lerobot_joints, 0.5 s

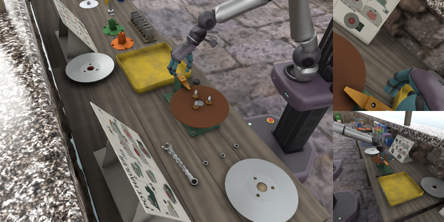R joints 26 28 25 85 2 34 -22, 643 -28 933, 0 0 -100, 97 23 0, 46, tips 15 16 124, 24 77 125, 6 77 125, -10 40 66, -22 40 59. Torso joints 537. Base. Camera 916 858 1674, -16 -66 -73, -98 22 1
{"j1.pos": 26.0, "j2.pos": 27.8, "j3.pos": 24.8, "j4.pos": 85.0, "j5.pos": 1.8, "j6.pos": 34.4, "j7.pos": -22.0, "grip.pos": 48, "thumb_x.pos": 15.1, "thumb_y.pos": 16.5, "thumb_z.pos": 124.2, "index_x.pos": 23.9, "index_y.pos": 77.1, "index_z.pos": 125.1, "middle_x.pos": 6.3, "middle_y.pos": 77.4, "middle_z.pos": 125.1, "ring_x.pos": -9.7, "ring_y.pos": 40.3, "ring_z.pos": 66.2, "little_x.pos": -21.7, "little_y.pos": 39.6, "little_z.pos": 59.1, "t1.pos": 536.7, "forward.pos": 0.0, "left.pos": 0.0, "turn_left.pos": 0.0}

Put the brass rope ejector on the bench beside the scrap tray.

{"j1.pos": 26.0, "j2.pos": 29.5, "j3.pos": 24.7, "j4.pos": 86.9, "j5.pos": 1.6, "j6.pos": 31.0, "j7.pos": -22.6, "grip.pos": 48, "thumb_x.pos": 15.0, "thumb_y.pos": 16.6, "thumb_z.pos": 124.2, "index_x.pos": 23.8, "index_y.pos": 77.3, "index_z.pos": 125.1, "middle_x.pos": 6.3, "middle_y.pos": 77.6, "middle_z.pos": 125.1, "ring_x.pos": -9.7, "ring_y.pos": 40.3, "ring_z.pos": 66.0, "little_x.pos": -21.6, "little_y.pos": 39.6, "little_z.pos": 59.1, "t1.pos": 536.7, "forward.pos": 0.0, "left.pos": -0.1, "turn_left.pos": 0.0}
